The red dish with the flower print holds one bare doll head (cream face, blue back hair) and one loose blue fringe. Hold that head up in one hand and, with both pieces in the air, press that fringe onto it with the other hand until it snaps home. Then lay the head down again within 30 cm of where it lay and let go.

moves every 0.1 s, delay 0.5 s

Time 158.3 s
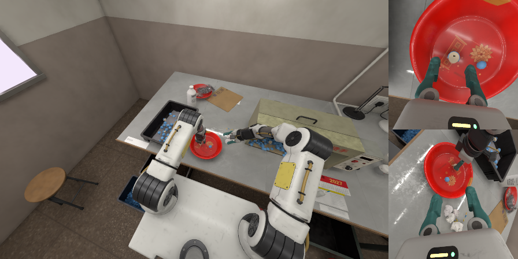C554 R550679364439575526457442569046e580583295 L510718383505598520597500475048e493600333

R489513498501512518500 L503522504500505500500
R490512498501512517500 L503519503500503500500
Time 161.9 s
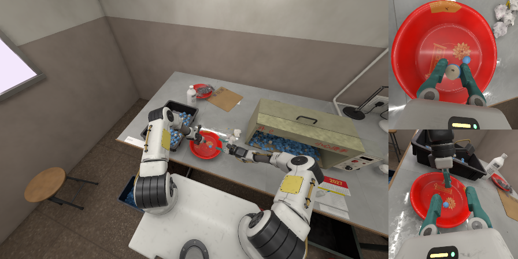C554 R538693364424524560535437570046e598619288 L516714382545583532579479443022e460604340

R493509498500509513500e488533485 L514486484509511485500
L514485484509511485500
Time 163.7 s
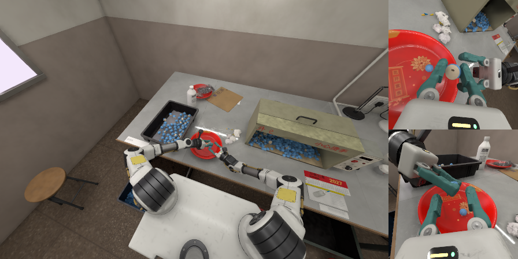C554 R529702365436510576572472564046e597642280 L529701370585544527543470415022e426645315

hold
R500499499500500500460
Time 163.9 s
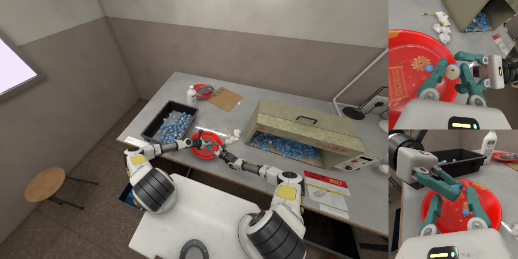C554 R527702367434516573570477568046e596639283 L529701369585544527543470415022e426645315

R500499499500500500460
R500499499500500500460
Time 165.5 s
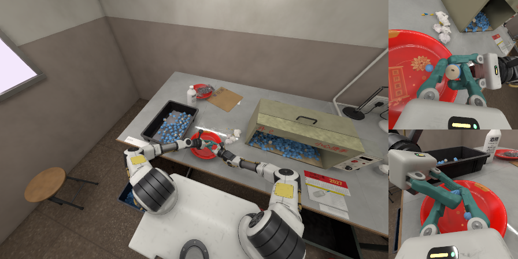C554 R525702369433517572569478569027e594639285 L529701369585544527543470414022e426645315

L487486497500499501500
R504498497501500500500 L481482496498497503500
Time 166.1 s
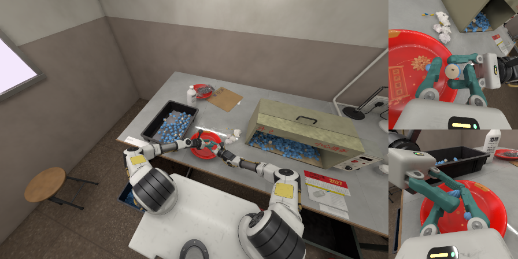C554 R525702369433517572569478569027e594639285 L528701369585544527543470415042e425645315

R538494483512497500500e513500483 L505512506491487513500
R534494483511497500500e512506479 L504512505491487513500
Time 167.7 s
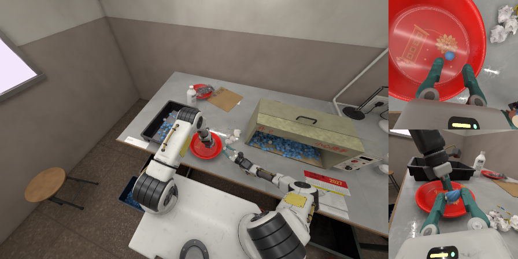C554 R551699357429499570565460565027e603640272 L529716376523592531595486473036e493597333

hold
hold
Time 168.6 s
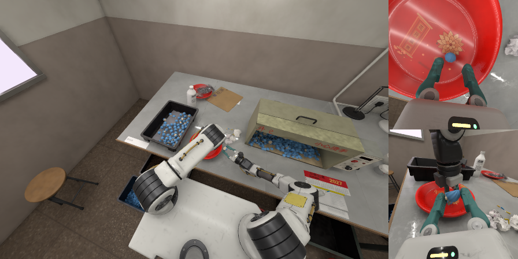C554 R551699357429499570565460565027e603640272 L532721377502598521600500491036e514608320

hold
L499499499500500500497
L497507501500499501500
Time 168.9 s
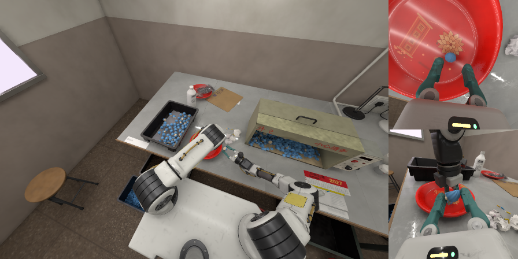C554 R551699357429499570565460565027e603640272 L531721377502598521600500491036e514608320

L496518505500497501500
L496522506
L497519504
L498511502
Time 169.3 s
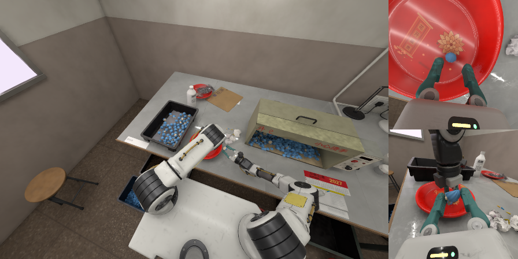C554 R550699357429499570565460565027e603639272 L531721377502598521600500491036e514608320

hold
hold
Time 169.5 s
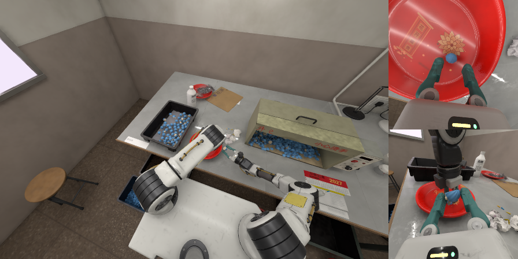C554 R550699357429499570565460565027e603639272 L531723378501598521600500492036e514610320

hold
L499500499500500500486
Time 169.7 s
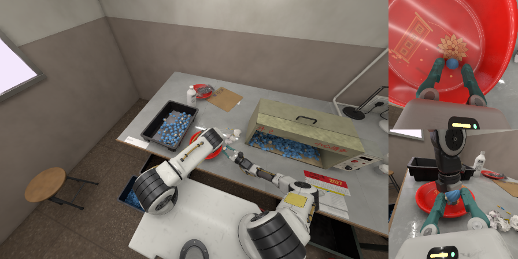C554 R550699357429499570565460565027e603639272 L530727379500598521600501493033e514615320

hold
hold
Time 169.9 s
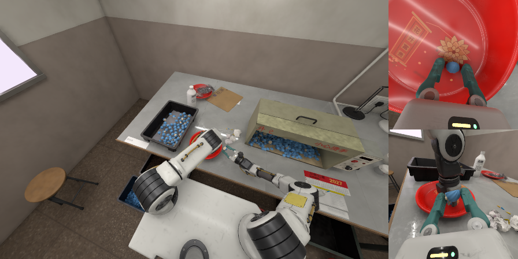C554 R550699357429499570565460565027e603640272 L530729379501598521600501494033e513618321

hold
hold
hold
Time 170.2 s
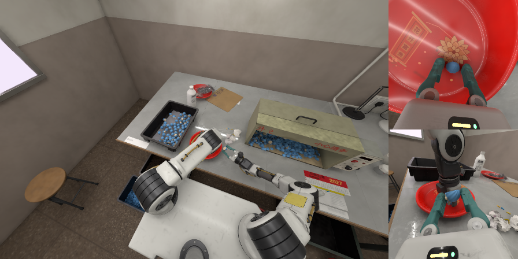C554 R550699357429499570565460565027e603640272 L530729379501598521600501493033e513618321

L499500499500500500495
hold
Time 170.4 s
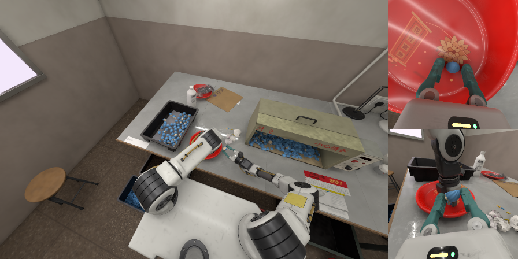C554 R550699357429499570565460565027e603640272 L530729379501598521600500494029e513618321

hold
L497492500500506496500
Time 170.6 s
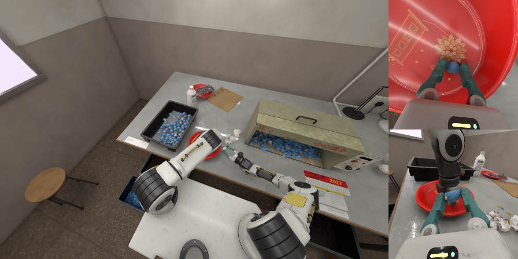C554 R550699357429499570565460565027e603640272 L530729379501598521600501494023e513618321

L495484501500513492500
L494477502501517490500
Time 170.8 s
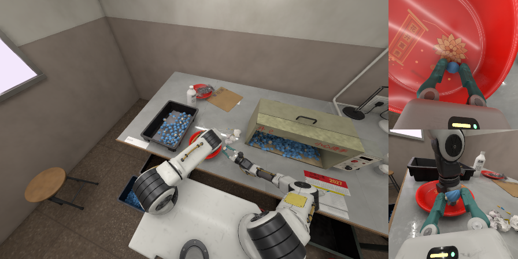C554 R550699357429499570565460565027e603640272 L530729379501598521600501494022e513618321

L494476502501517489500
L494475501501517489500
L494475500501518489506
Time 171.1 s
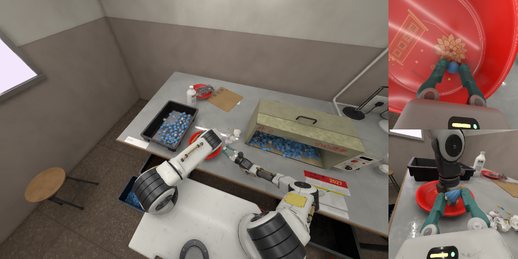C554 R550699357429499570565460565027e603640272 L530729379501598521600500493022e513618321

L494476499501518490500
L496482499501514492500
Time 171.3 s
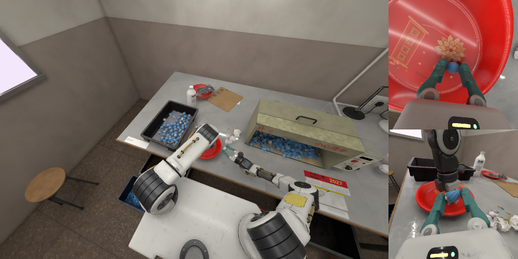C554 R550699357429499570565460565027e603640272 L529726380509597521598494483023e510613324

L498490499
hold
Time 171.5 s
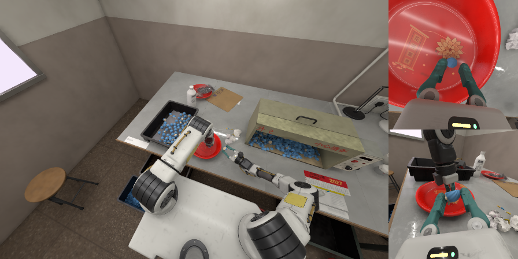C554 R550699357429499570565460565027e603639272 L529723380516597520596490474023e503607329

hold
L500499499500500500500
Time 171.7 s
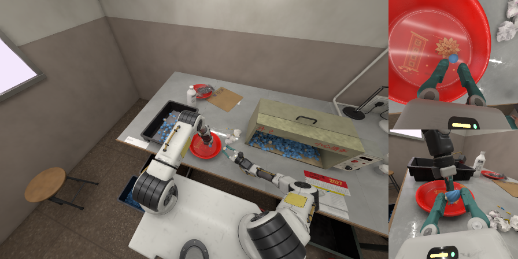C554 R551699357429499570565460565027e603640272 L527717380527595518590482460018e493602334

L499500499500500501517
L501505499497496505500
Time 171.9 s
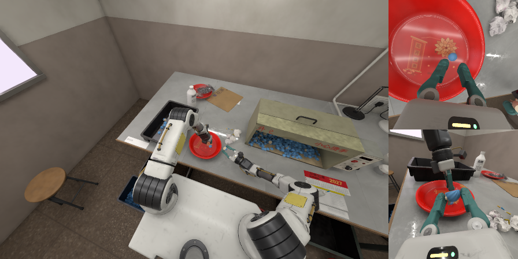C554 R551699357429499570565460565027e604640272 L527714380532593517586479454018e485600337

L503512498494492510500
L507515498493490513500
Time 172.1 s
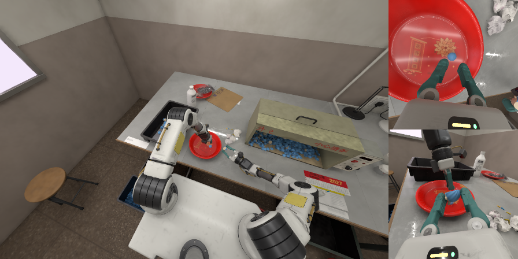C554 R551699357429499570565460565027e604640272 L527713380533593516585478452019e484599337

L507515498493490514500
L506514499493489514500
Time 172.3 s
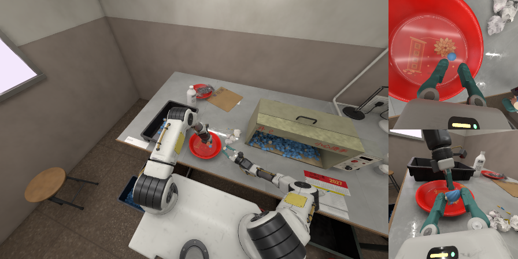C554 R550699357429499570565460565027e603640272 L527713380533593516585478452023e483599337

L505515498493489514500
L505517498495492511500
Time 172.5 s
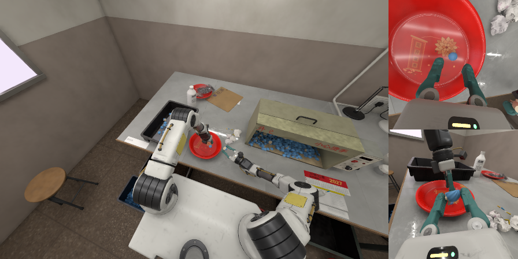C554 R551699357429499570565460565027e604639272 L527715380529595515587480455036e487600336

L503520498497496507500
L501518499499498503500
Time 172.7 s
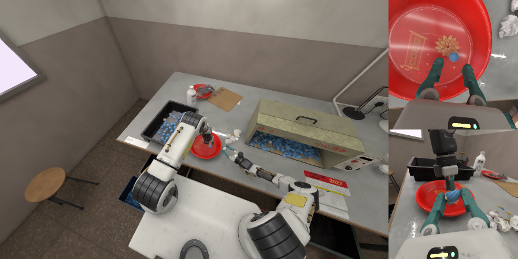C554 R550699357429499570565460565027e603640272 L528718379520597511591486462036e496603333

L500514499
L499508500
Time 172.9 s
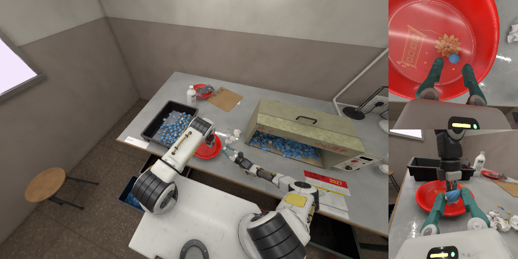C554 R550699357429499570565460565027e603639272 L529721379510599507595493470036e503608329

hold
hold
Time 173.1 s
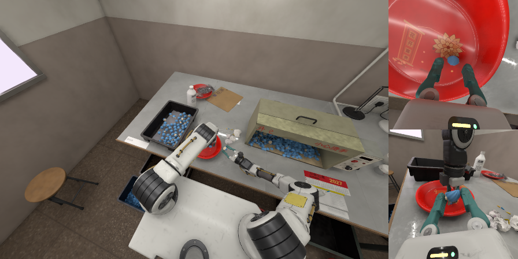C554 R550699357429499570565460565027e603639272 L531725379502600504597499475036e507616326

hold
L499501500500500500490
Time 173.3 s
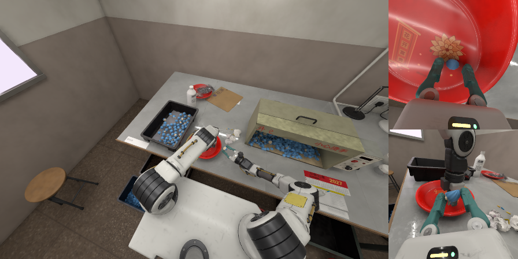C554 R550699357429499570565460565027e603639272 L531729379500600503597500476036e507622325

L499501500500500500490
L499501499500500500490
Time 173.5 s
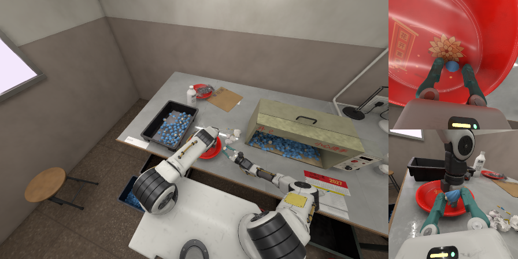C554 R550699357429499570565460565027e603639272 L531730379500600503597500476036e507624325

L498501499500500500490
L498501499500500500492
hold
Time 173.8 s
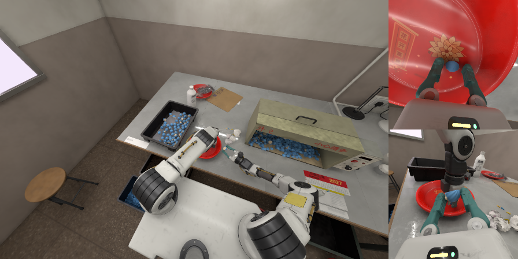C554 R551699357429499570565460565027e603640272 L531730379501600503597500476036e507624326

hold
hold
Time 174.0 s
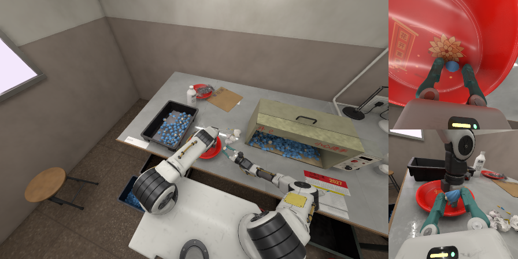C554 R551699357429499570565460565027e603640272 L531730379500600503597500476036e506624325

L498500499
L498497499501501500494
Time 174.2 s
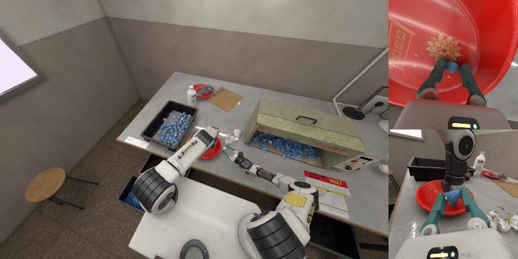C554 R550699357429499570565460565027e603640272 L531730379500600503597500476026e506624325

L498492499501501499500
L497488500500505496500
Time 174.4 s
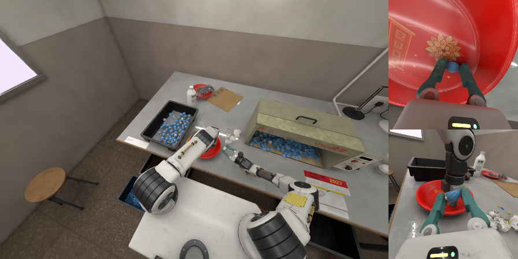C554 R550699357429499570565460565027e603640272 L531730380501600503597500476024e506624325

L494485501500511492500
L493481502500515489500
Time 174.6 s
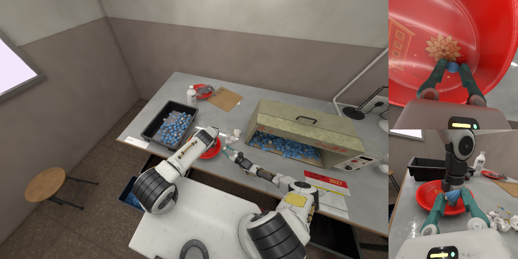C554 R550699357429499570565460565027e603640272 L531730380501600503597500476023e506624325

L493477501500515489500
L493474500500515489500
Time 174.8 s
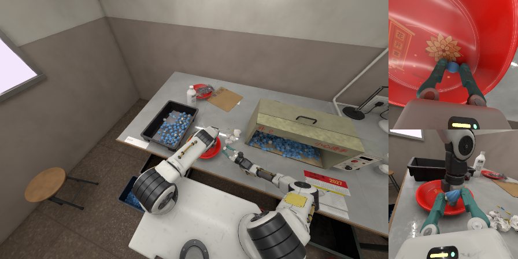C554 R550699357429499570565460565027e603640272 L531730379500600503597500476023e506624325

L493473499500516489500
L493473498500516488500
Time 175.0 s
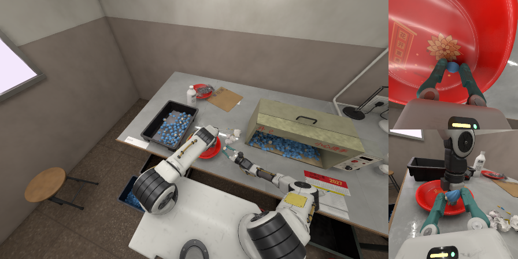C554 R550699357429499570565460565027e603639272 L531728379501600504597500475023e506620326

L492475497500515489500
Re499497505 L494483497499510493500
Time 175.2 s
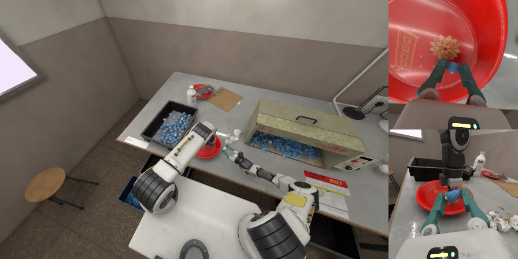C554 R550699357429499570565460565027e603640272 L529724380510599503593492464023e503615329

Re498493510 L497492498499505497500
R495500501e495493514 L499496498500502498500
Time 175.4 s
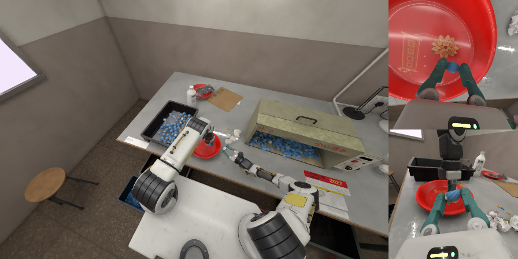C554 R551699357429499570565460565027e603640272 L529721380515599503589487457023e499609332

R481501509e489501516 L496489496500506495500
R465503518 L493481494500512491500
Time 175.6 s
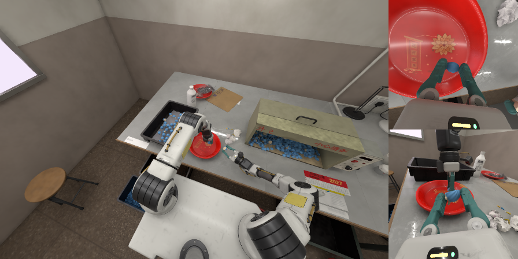C554 R550699357429499570565460565027e603640272 L527714380525597500581479445023e492603334

R454504523 L491475492500515489500
R453504523 L490475491500516489500
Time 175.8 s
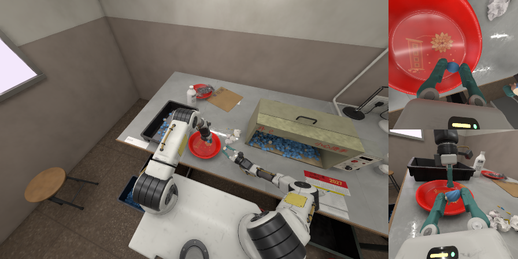C554 R551698357429499570565460565027e604639272 L526710379530595498575475439023e488600336

R458504521 L490475490500516488500
R467503517e476509517 L491475489500516488500
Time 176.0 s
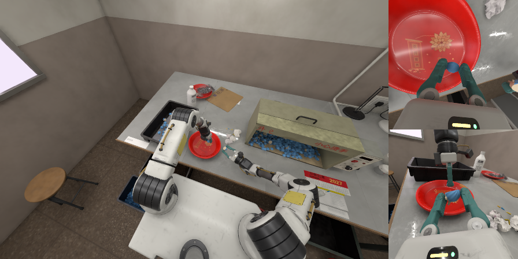C554 R550699357429499570565460565027e603637275 L526710379531595497574474438023e487600336

R481501509e485503512 L491475489500516488500e477492499
R492500503 L492477490500515490500
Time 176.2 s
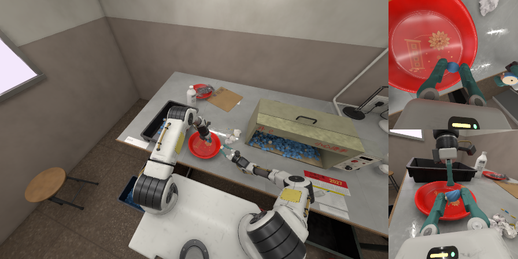C554 R544699361428498570564460565027e599639278 L525707378536593495568470433023e482597337

L495485493500509493500
hold
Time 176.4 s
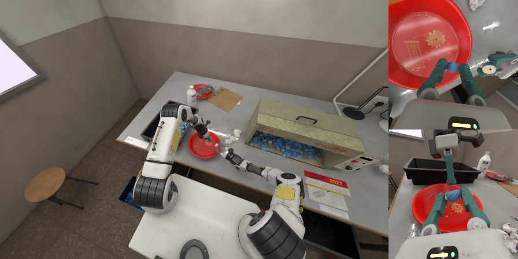C554 R535700365428498570564460565027e595642282 L523702376542590491558466426023e476594337

hold
hold
